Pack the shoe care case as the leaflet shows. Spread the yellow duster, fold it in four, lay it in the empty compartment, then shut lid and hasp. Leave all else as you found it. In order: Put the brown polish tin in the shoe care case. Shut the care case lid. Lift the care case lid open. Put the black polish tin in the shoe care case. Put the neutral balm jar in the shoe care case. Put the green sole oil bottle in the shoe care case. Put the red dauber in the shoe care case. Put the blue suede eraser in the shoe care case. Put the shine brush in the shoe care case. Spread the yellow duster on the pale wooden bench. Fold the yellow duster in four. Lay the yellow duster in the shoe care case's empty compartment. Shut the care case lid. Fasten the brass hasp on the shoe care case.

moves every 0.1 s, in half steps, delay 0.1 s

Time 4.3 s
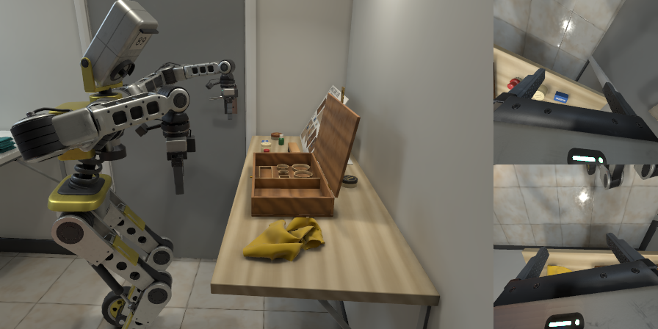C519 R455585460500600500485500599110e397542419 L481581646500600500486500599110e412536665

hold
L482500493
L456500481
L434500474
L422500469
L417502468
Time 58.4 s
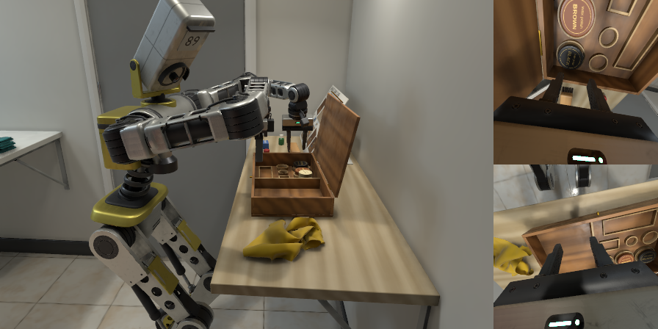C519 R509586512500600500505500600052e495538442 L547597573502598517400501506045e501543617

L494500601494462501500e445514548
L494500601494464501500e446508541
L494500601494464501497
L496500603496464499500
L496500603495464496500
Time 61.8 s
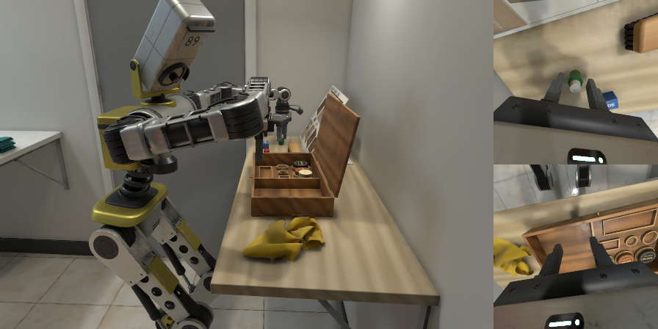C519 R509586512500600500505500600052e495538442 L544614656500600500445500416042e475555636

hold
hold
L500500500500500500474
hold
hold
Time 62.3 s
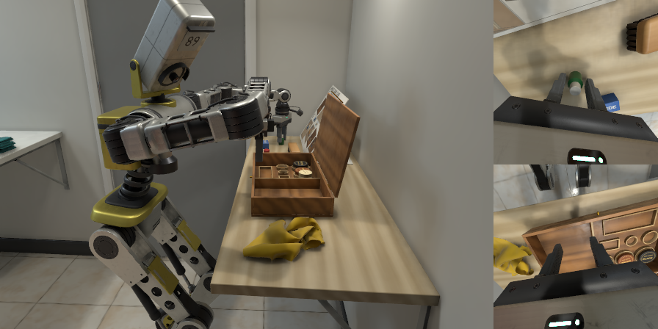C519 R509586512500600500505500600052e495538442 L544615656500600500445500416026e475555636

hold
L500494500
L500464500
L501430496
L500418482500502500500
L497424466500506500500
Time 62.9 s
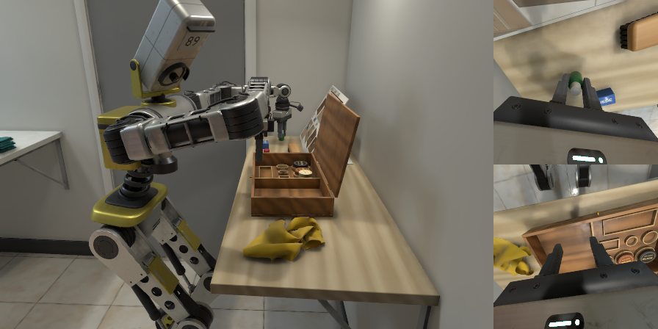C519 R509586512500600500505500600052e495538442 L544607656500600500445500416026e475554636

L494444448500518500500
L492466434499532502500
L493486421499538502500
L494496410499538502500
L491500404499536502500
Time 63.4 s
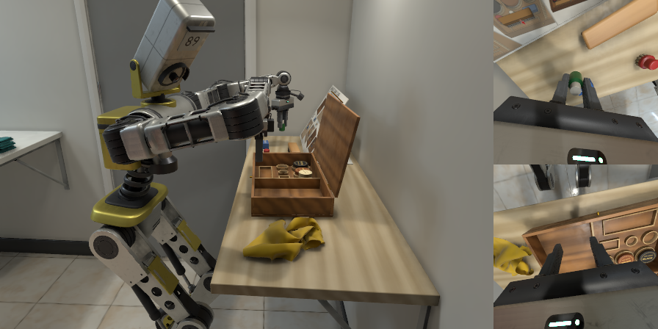C519 R509586512500600500505500600052e495538442 L542594641500600500429500430026e472554637

L489500403500536500500
L491500404500538500500
Re498500499 L492500403497538500500e514488496
L492502403497538500500
L491500404499538502500
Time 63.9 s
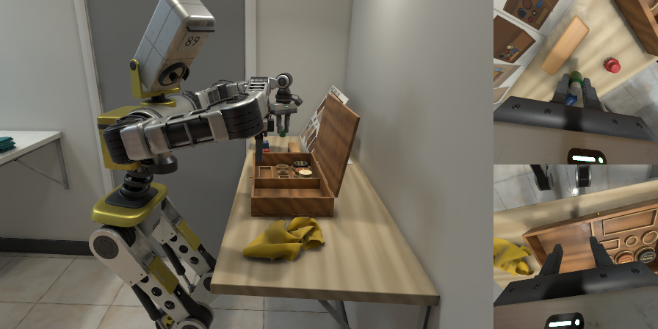C519 R509586512500600500505500600052e495538442 L540594614500600501409500459026e473553637

L489502403499538502500
L491500404498536499500
L491498404500536500500
L491500404499538502500e544474474
L491500404499538502500
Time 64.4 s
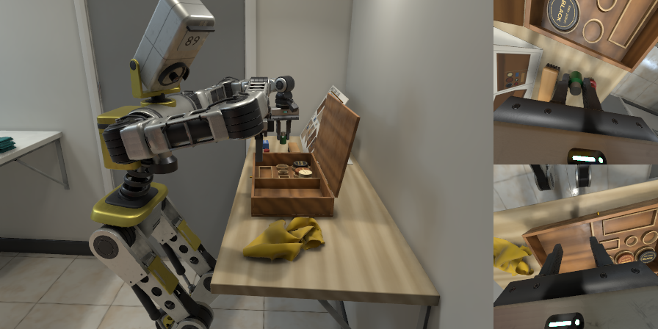C519 R509586512500600500505500600052e496538442 L537594588500600501400500494026e482549633

L492500406498536499500
L491504410498536499500
L492508418500536500500
L493520430499530502500
L496532445499522502500
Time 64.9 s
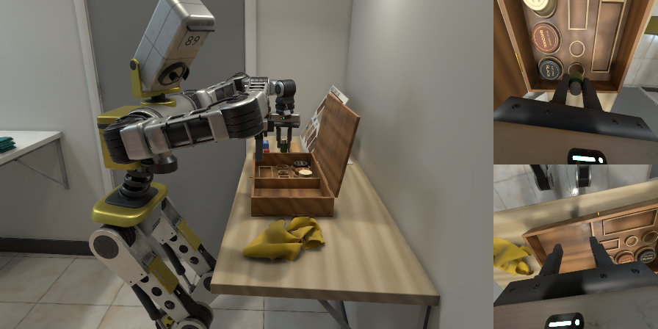C519 R509586512500600500505500600052e496538442 L535595562500600501404500529026e496544623

L497544466498512499500
L497548482
L499532492
L501512498500500500500
hold
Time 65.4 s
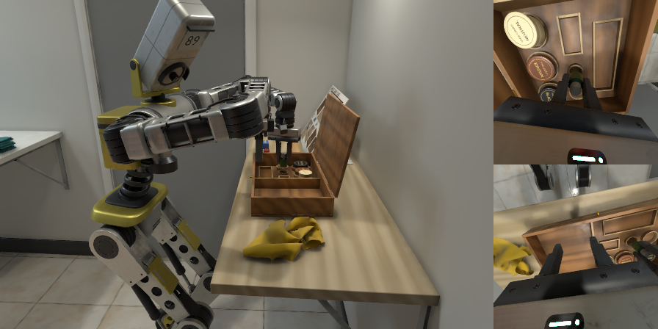C519 R509586512500600500505500600052e496538442 L534605553500600500408500539026e501546618

hold
hold
L500498500
hold
L499498502
Le498492499
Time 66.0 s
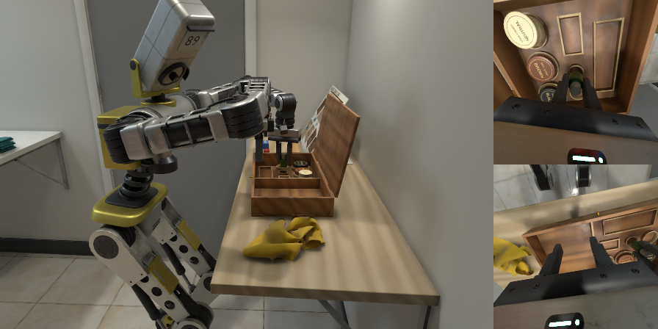C519 R509586512500600500505500600052e495538442 L534605554500600500408500539026e501546618

hold
hold
hold
L500520500
L500536500
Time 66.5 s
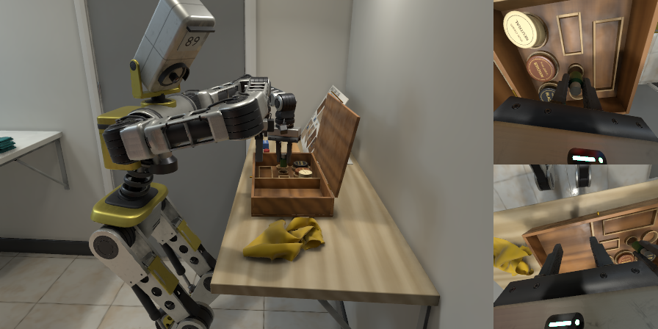C519 R509586512500600500505500600052e495538442 L534605554500600500408500539026e501545618

L500534500
L500524500
L501516498
L500510500
hold
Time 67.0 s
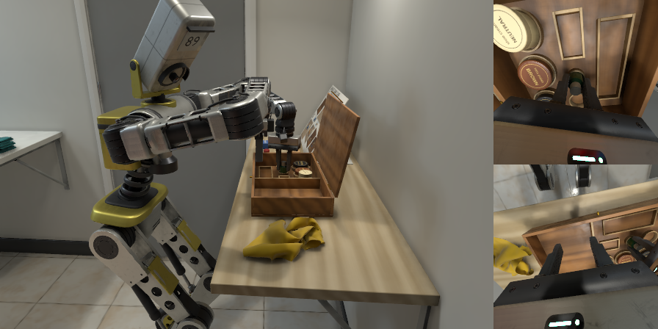C519 R509586512500600500505500600052e495538442 L534612553500600500408500539026e502548617

hold
hold
L500500500500500500510
L502500501500500500507
hold
L500500500
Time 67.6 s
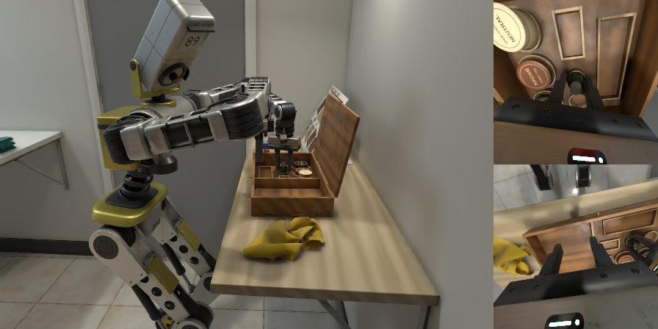C519 R509586512500600500505500600052e495538442 L534613554500600500408500539033e502548618

L499480502
L498446506
L494430523500494500500
L487436547500484500500
L480456572500476500507
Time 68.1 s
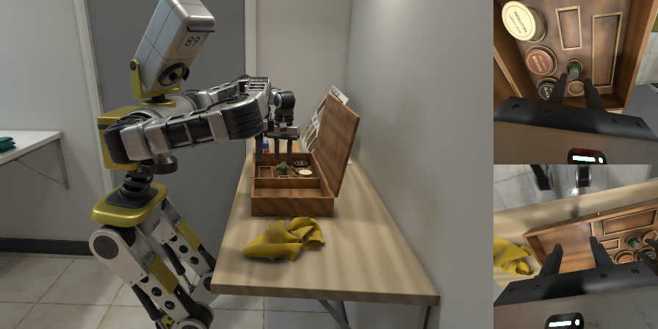C519 R509586512500600500505500600052e495538442 L533602558500600500407501536033e499546620

L474478590500470500500
L471494601500468503500
L473500602502468501500
L474502600502466501500
L474504600500466500500
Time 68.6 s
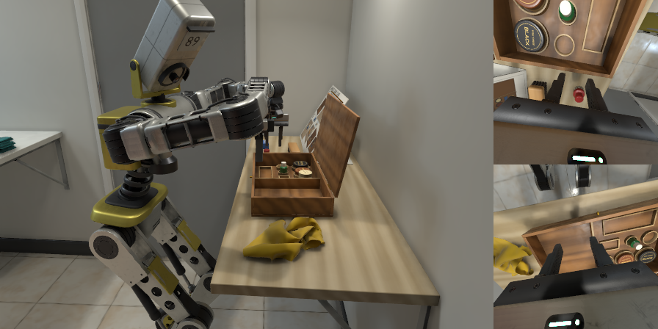C519 R509586512500600500505500600052e495538442 L526597583500600500400500507040e479551634

L477510587500472500500
L483520564502480501500
L489522538502490501500
hold
L500502503
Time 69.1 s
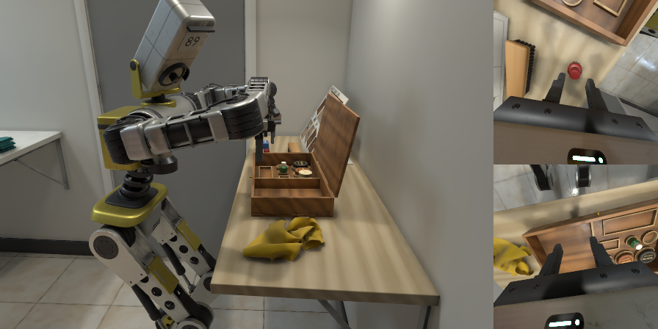C519 R509586512500600500505500600052e495538442 L521601601500600499401500488040e462558640

hold
L500500500
hold
hold
L501502498
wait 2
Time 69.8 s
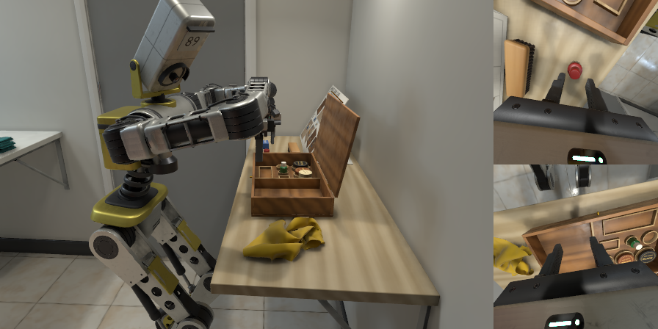C519 R509586512500600500505500600052e495538442 L521601601500600500401500488040e462558640

hold
L500510500
L503522500
L502532501
L500536500
L498530499
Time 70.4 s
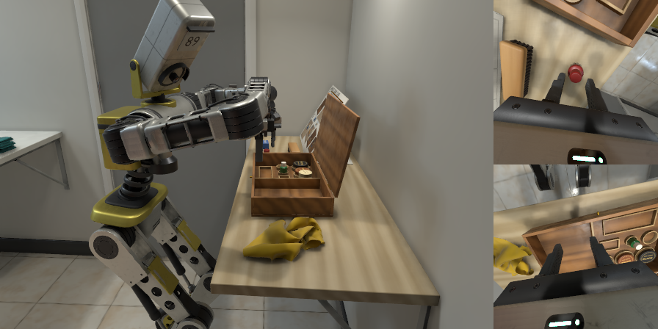C519 R509586512500600500505500600052e495538442 L522606601500600500401500488040e461558640

L500522500
L500516500
L500510500
hold
hold
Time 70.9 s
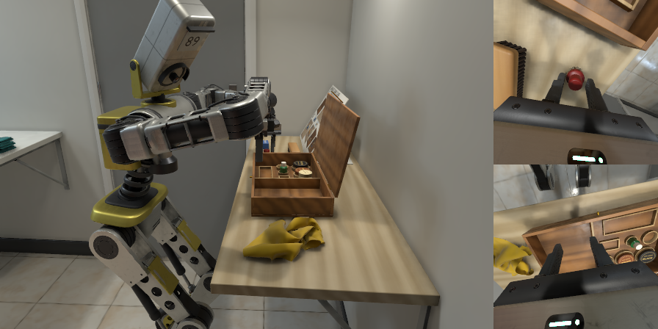C519 R509586512500600500505500600052e495538442 L522611601500600500401500488040e461558640

L500500500500500500474
hold
hold
hold
L500494500
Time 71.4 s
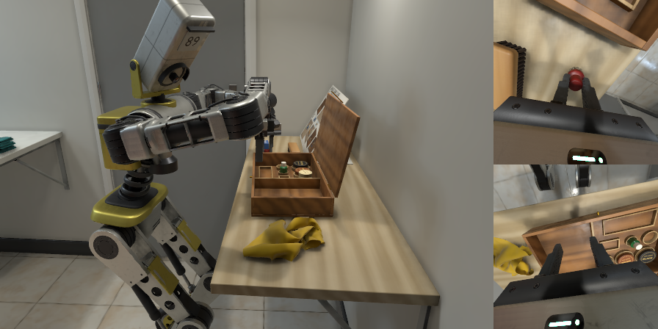C519 R509586512500600500505500600052e495538442 L522611601500600500401500488024e461558640

L500464500
L503430497
L504414485500502500500
L513416469500508500500
L524442442502518501500
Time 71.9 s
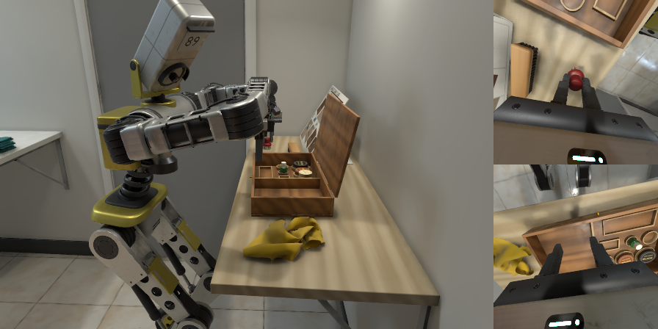C519 R509586512500600500505500600052e495538442 L522596599500600500401500490024e463557639

L533472416502526501500e581460471
L539492403500530500500e585456464
L539500403498530499500e583462457
L533520416498528499500e567476460
L525538435498522499500e552490465
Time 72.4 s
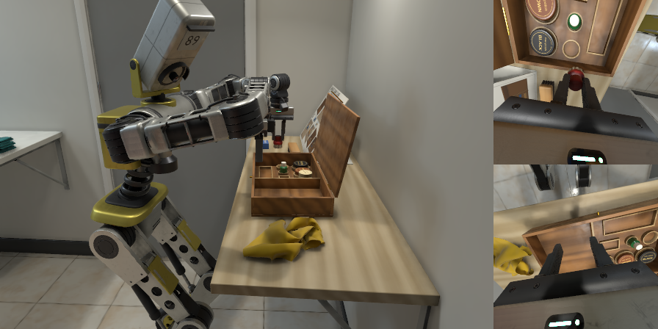C519 R509586512500600500505500600052e496538442 L532591575500600501401500515024e484547631

L515550463498512499500e528504482
L507552485e511508493
L501534496
hold
hold
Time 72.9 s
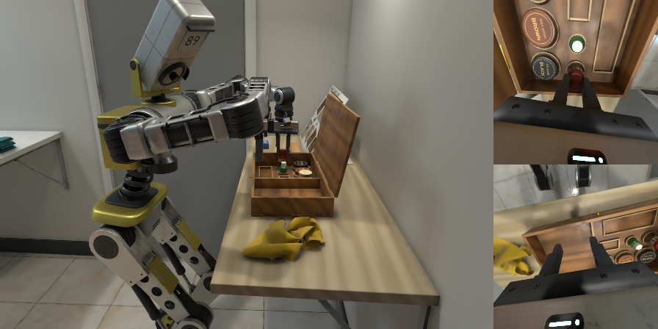C519 R509586512500600500505500600052e496538442 L535602568500600500403500523024e492547626

hold
L500520500
L499538502
L499536502
L500524500
L500514500
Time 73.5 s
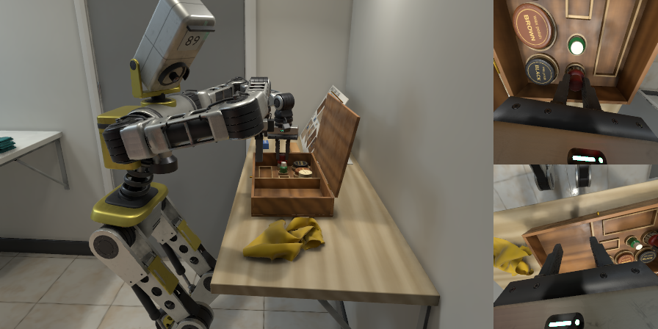C519 R509586512500600500505500600052e495538442 L534607568500600500403500523024e492548626

L500508500
L500504500
hold
hold
L500500500500500500510
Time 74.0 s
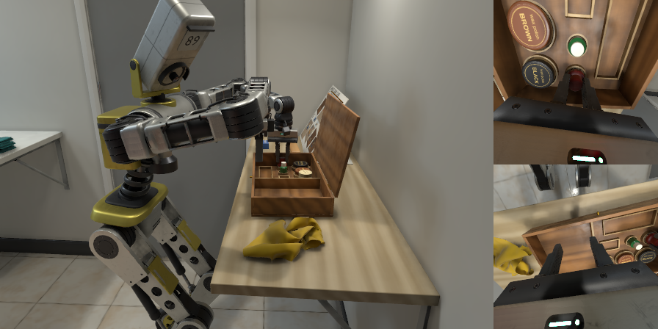C519 R509586512500600500505500600052e495538442 L534610568500600500403500523024e492549626

L500500500500500500507
hold
hold
L499494502
L498470509
